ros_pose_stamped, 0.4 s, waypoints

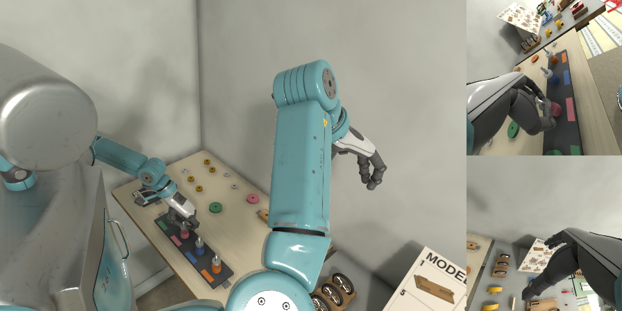R 552 -30 1295, 0 0 -100, 100 0 0, 96, tips 15 -12 123, 21 106 124, 4 106 125. L 286 321 848, -1 1 -100, -85 53 1, 10, tips 18 -29 106, 18 -64 108, 6 -45 63. Base. Camera 261 -415 1670, 19 79 -59, 98 -22 3
right_pose: {position: {x: 0.5524, y: -0.0298, z: 1.2950}, orientation: {x: -0.707, y: -0.707, z: 0.001, w: 0.001}}
right_gripper: {position: 0.0960}
right_thumb: {thumb_x: 0.0150, thumb_y: -0.0120, thumb_z: 0.1231}
right_index: {index_x: 0.0212, index_y: 0.1056, index_z: 0.1243}
right_middle: {middle_x: 0.0040, middle_y: 0.1063, middle_z: 0.1253}
left_pose: {position: {x: 0.2859, y: 0.3209, z: 0.8479}, orientation: {x: 0.487, y: -0.873, z: -0.004, w: 0.000}}
left_gripper: {position: 0.0105}
left_thumb: {thumb_x: 0.0175, thumb_y: -0.0291, thumb_z: 0.1063}
left_index: {index_x: 0.0179, index_y: -0.0640, index_z: 0.1077}
left_middle: {middle_x: 0.0063, middle_y: -0.0452, middle_z: 0.0627}
base: {forward: 0.0000, left: 0.0000, turn_left: 0.000}

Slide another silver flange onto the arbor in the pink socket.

left_pose: {position: {x: 0.2860, y: 0.3210, z: 0.8416}, orientation: {x: 0.487, y: -0.874, z: -0.004, w: 0.000}}
left_gripper: {position: 0.0000}
left_thumb: {thumb_x: 0.0174, thumb_y: -0.0327, thumb_z: 0.1041}
left_index: {index_x: 0.0189, index_y: -0.0575, index_z: 0.1051}
left_middle: {middle_x: 0.0063, middle_y: -0.0452, middle_z: 0.0626}
base: {forward: 0.0001, left: 0.0000, turn_left: 0.000}
